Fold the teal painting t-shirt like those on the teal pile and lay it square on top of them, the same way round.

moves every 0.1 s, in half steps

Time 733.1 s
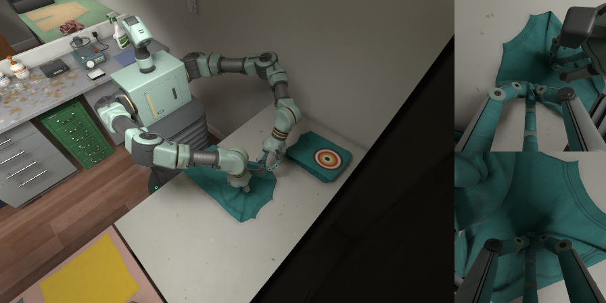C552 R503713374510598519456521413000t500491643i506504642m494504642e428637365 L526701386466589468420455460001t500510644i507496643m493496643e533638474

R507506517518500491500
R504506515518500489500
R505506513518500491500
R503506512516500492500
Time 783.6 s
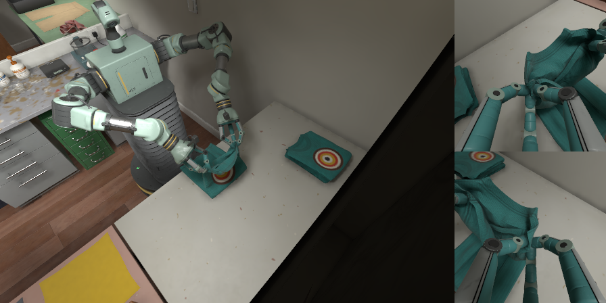C552 R470682374570566472446523419001t500489643i506505641m494505641e360623397 L498682402524567429415479451002t500510643i507495642m493496642e483623512

R534472470501502504500 L533472467502498499500
R530476471 L529476470502498501500
R528478474 L528478472502498501500
R526480474501502502500 L527480476
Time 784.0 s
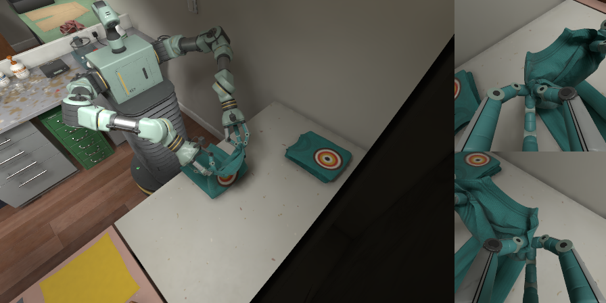C552 R476678368569567472446522419001t500489643i506505641m494505641e366625399 L504678396524568431416479450002t500510643i507495642m493496642e481625507

R525482477 L525482477502498499500
R522484480499502502500 L522484480502498499500
R517486485 L516486483
R510490491 L510490491
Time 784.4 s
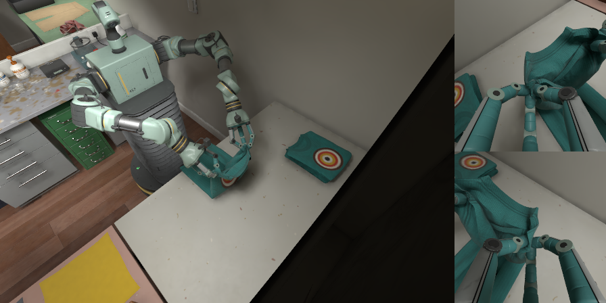C552 R480676365567568472445521420001t500489643i506505641m494505641e371628401 L508676392524569432416479449002t500510643i507495642m493496642e479627502

R503494497500500500500
hold
hold
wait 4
R495496503 L495498503
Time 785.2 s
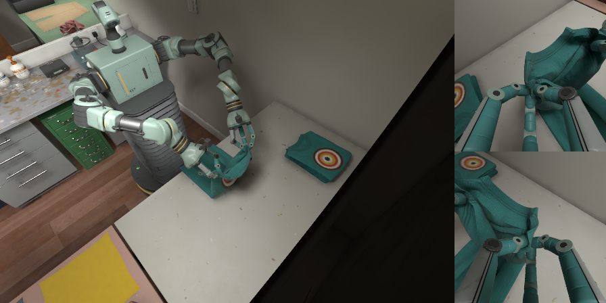C552 R480676364567568472445522420001t500489643i506505641m494505641e372629402 L509676392525569432416479449002t500510643i507495642m493496642e479628502

hold
hold
R497498503 L497496503
hold
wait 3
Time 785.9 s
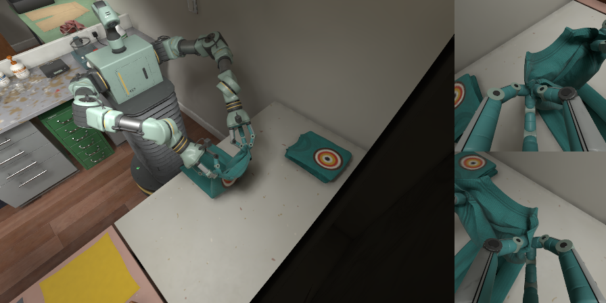C552 R480676364567568472445522420001t500489643i506505641m494505641e372629402 L508676392525569432416479449002t500510643i507495642m493496642e478628502

R495496505 L495496505 B501500500
R494496508 L494498508 B502500500
R492496508 L492498508 B504500500
R490498509 L490498511 B505500500
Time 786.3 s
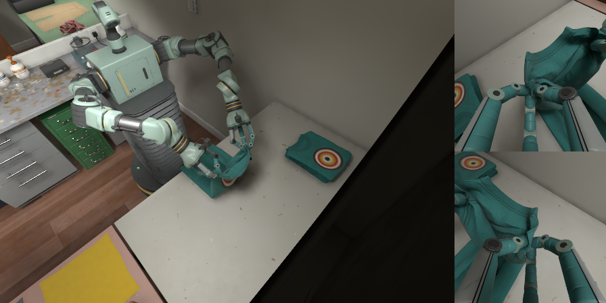C552 R480676364567568472445522420001t500489643i506505641m494505641e372628401 L508676392525569432416479449002t500510643i507495642m493496642e479627502

R488498511 L488496511 B506500500
R487498514 L487498514 B507500500
R486496516 L486496516 B508500500
R482496517 L484496519502500499500 B509501500
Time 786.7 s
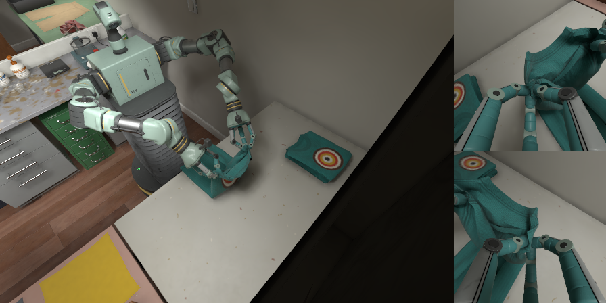C552 R480676364568568472445522420001t500489643i506505641m494505641e372626398 L508676392525569432416479449002t500510643i507495642m493496642e482626502

R482498519 L482498519 B510501500
R481498522 L480498520 B511500499
R481498524 L479498522 B511500499
R477496523 L477496523 B512500500
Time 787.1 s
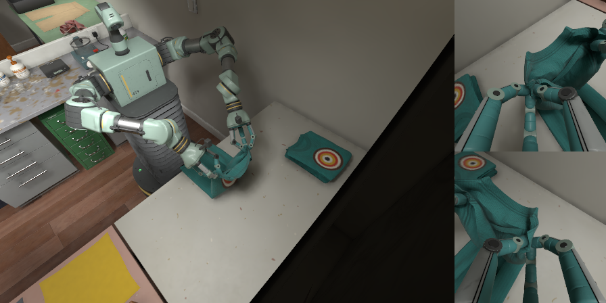C552 R480676364567568472445522420001t500489643i506505641m494505641e371624395 L508676391525569432416480449002t500510643i507495642m493496642e485623501

R473496524 L476496525 B513501500
R474496527501500502500 L476498527 B515500500
R476498527e486482502 L474498527 B515501500
R474498527e486480502 L474498527 B516500500
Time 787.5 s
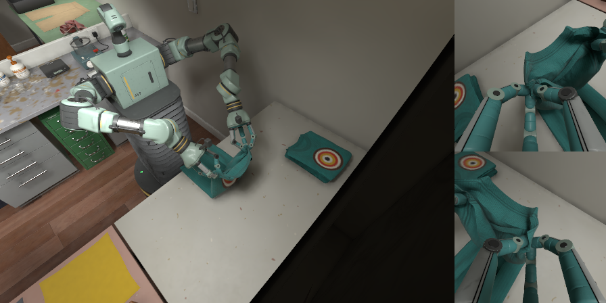C552 R480676364567569472444521420001t500489643i506505641m494505641e372620390 L509676392525569432416480449002t500510643i507495642m493496642e490620501

R472500528e484480502 L473498530 B516501499
R471496532 L471496530 B517500499
R469500531 L469498531 B517501500
R471496532 L469496533e498482517 B517500500
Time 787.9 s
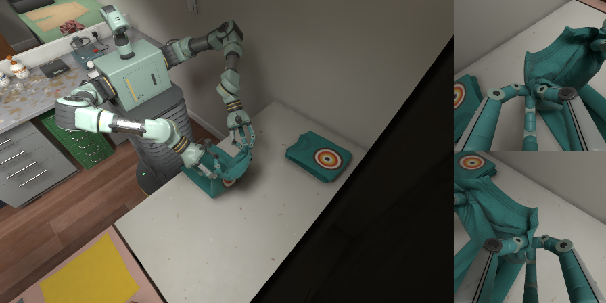C552 R480676364567569472444521420001t500489643i506505641m494505641e372616386 L509676391525569432416480449002t500510643i507495642m493496642e495617500

R469498531 L469498533 B518501500
R469496533 L467498533 B518500500
R467498533 L467498531 B519501500
R470498535 L469500533 B519500499
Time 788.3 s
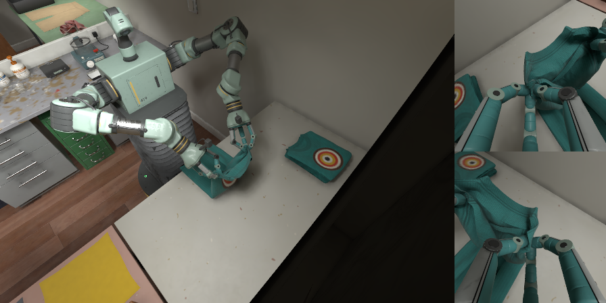C552 R480676364567569472444521420001t500489643i506505641m494505641e373613381 L508676391525569432416480449002t500510643i507495642m493496642e500613499

R468498535 L469498533 B519501499
R470498535 L470498535 B518500500
R467498533 L467496533 B518501500
R467496533 L468496535 B519500500
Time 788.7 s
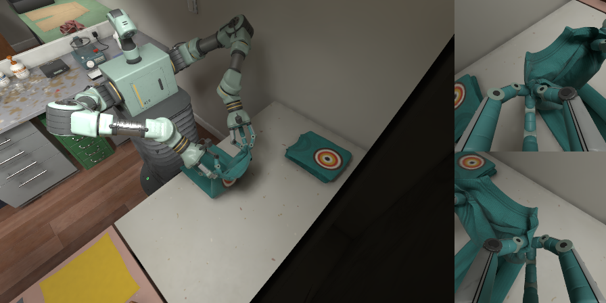C552 R480676364567569472444521420001t500489643i506505641m494505641e374611375 L508676391525569432416480449002t500510643i507495642m493496642e506611497

R467498533e484490500 L467498533 B519501499
R471498532e486490502 L469500531 B518500500
R471498530e486490502 L469498531 B518501500
R469498533e485494500 L469496533 B518500500
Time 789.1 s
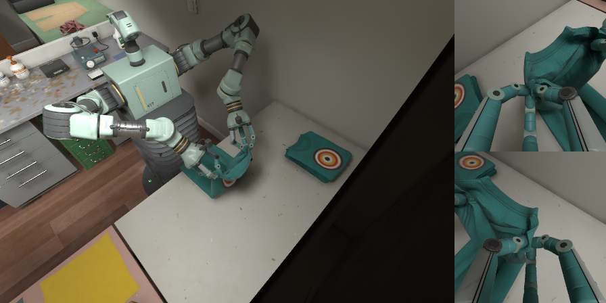C552 R480676363567569472444521420001t500489643i506505641m494505641e376609370 L509676391524569432416480449002t500510643i507495642m493496642e511610495

R469496531e485496500 L469496533 B517501499
R473498530e487496499 L473498530 B516500499
R473498530e487498499 L472498528 B516501500
R475498529e489496499 L474496527 B515500500
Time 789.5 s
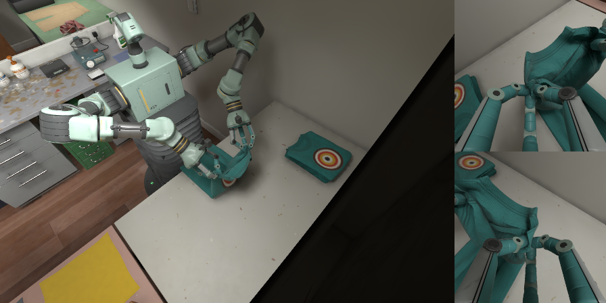C552 R480676364567569471444521420001t500489643i506505641m494505641e377608366 L508676391524569432416480449002t500510643i507495642m493496642e516608493

R476498527e489498499 L476498525 B515501500
R478496525e490496501 L476498525 B514500500
R477496523e489498499 L476498525 B513500500
R479498522e492498500 L479498522 B512500500
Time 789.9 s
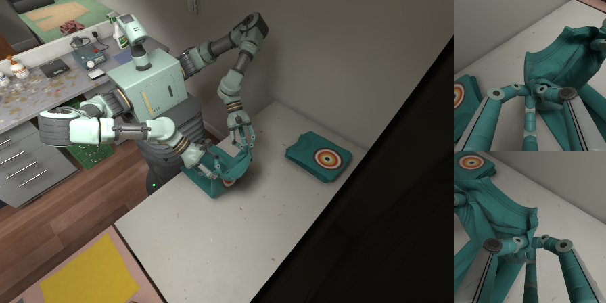C552 R480676363567569471444521420001t500489643i506505641m494505641e379607362 L508676391524569432416480449002t500510643i507495642m493496642e520607491

R479498522e494498500 L479496522 B511501499
R481498522e494498500 L482496519500498500500 B511501499
R484498519e496498499 L484498519 B510500500
R486496516e496498499 L486498516 B509500500
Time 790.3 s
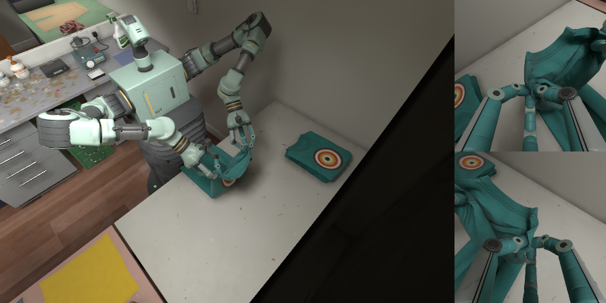C552 R480676364567569471444521420001t500489643i506505641m494505641e380606359 L509676391525569432416480449002t500510643i507495642m493496642e523606489

R487498514e498500499 L485500514 B507500500
R487498512e496500499 L487498514 B506500500
R488496511e498500499 L489496513 B505500500
R490498509e500500500 L492496510 B504500500
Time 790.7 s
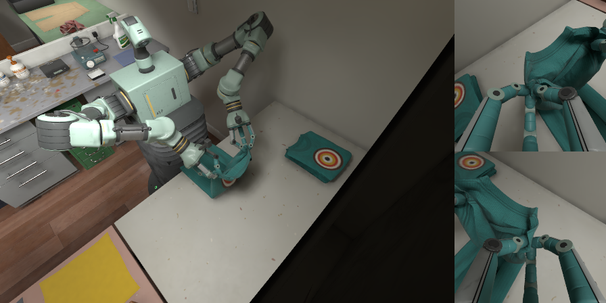C552 R480676364567569471444521420001t500489643i506505641m494505641e381606357 L508676391525569432416480449002t500510643i507495642m493496642e524606488

R494498508 L493498506 B503500500
L495498505 B502500500
R497498505
hold
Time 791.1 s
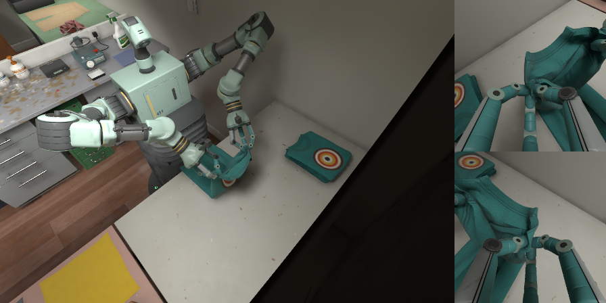C552 R480676364567569471444521420001t500489643i506505641m494505641e381605356 L508676391525569432416480449002t500510643i507495642m493496642e525606487

hold
hold
hold
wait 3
R505502497501500502500 L505502497
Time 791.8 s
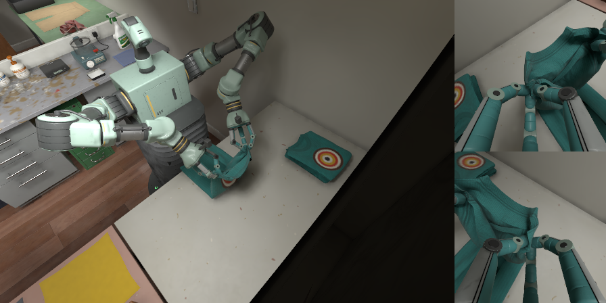C552 R480676364567569471444521420001t500489643i506505641m494505641e381605356 L508676391525569432416480449002t500510643i507495642m493496642e525606487

R512508489 L512508489502500501500
R520516482503502505500 L520516482505498503500
R523520477503502505500 L523520477507498504500
R526522474506502507500 L526522474507498504500
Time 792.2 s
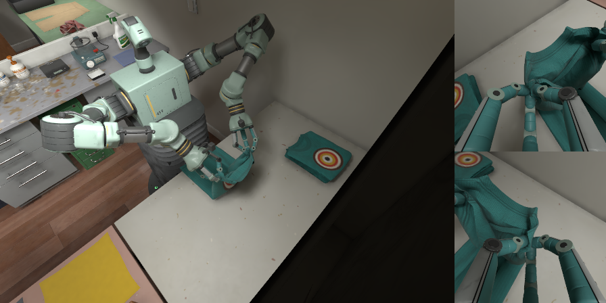C552 R482679361565571472443521421001t500489643i506505641m494505641e384607356 L511678389524571434417480448002t500510643i507495642m493496642e525607485

R528524474506502507500 L528522474507498504500
R532524471506502507500 L530526471508498506500
R534528470506502509500e536536488 L531528469510498506500
R535532466507502511500e540540487 L535534466510498508500
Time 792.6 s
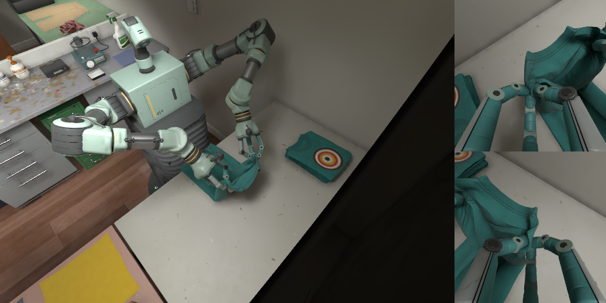C552 R488683356561575474441521422001t500489643i506505641m494505641e390610355 L516683384522575438418480446002t500510643i507495642m493496642e526610481

R536536466509502512500 L536536466512498507500
R537540461509502512500 L540540463513498509500
R540542463512502513500 L540542463515498510500
R538544463512502515500m525484477 L538546463515498510500
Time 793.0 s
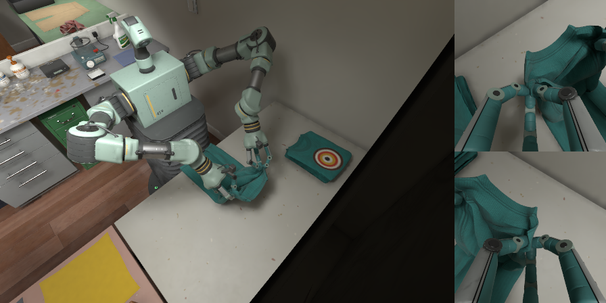C552 R494691350555581478438521424001t500490643i506505641m494505642e397616354 L523690378519581445420480443002t500510643i507495642m493496642e526615474

R538546463512502515500 L538546463518498512500
R536546464512502515500 L536546466518498512500
R535548466512502515500 L535546466518498512500
R531546467512500515500 L531546469515498510500
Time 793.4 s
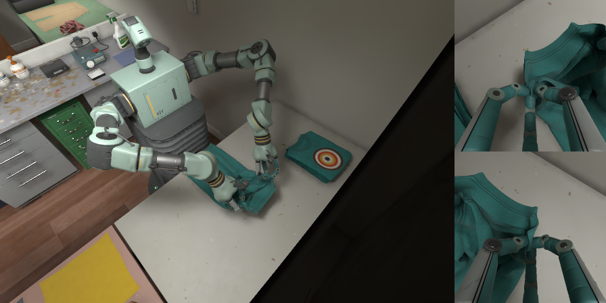C552 R501699343547587484435521427001t500490643i506505641m494505642e406624354 L530699371513588454422480440002t500510643i507495642m493496642e526623465

R528544472512500515500 L528544472515500510500
R524540475512500513500 L526542474513500511500
R523540477511502512500 L523538477513500511500
R520536480511500510500 L520536480511498510500
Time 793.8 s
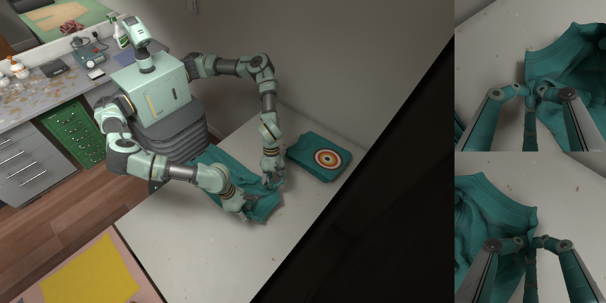C552 R505707338539592490434521428001t500490643i506505641m494505642e415634356 L535707367507592462424480438002t500510643i507495642m493496642e524632457

R518534481509500510500 L518534481510498508500
R516530481507500511500 L516532483510500506500
R515528486506500509500 L514528484510500506500
R513524488506500507500 L512524489508500506500
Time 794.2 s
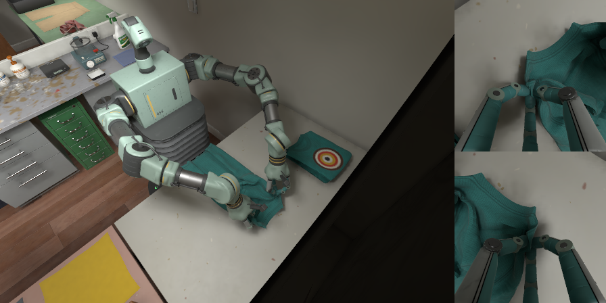C552 R509713335533594495432520429001t500490643i506505641m494505642e423642359 L538713363503595468425481437002t500510643i507495642m493496642e521640450

R508520492506500507500 L510520491506500507500
L505510497503500503500
R500502500
hold
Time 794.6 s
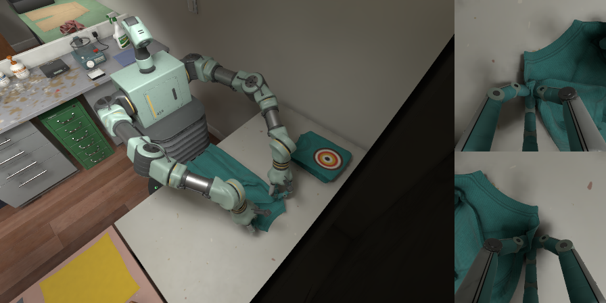C552 R510716334530595498432520430001t500490643i506505641m494505642e428646362 L539716362500595470425480436002t500510643i507495642m493496642e519644446

R495494503t500521487i477485481m523485480 L497494503t500479486i476515480m525515479
R495494503t500519489i480487485m520486484 L499492504t500481489i479513484m522513483
Rt500517490i482488486m519487485 Lt500483490i480512486m520512485
R496494501t500512494i487491492m513491491 L499492504t500488494i486509491m514508491
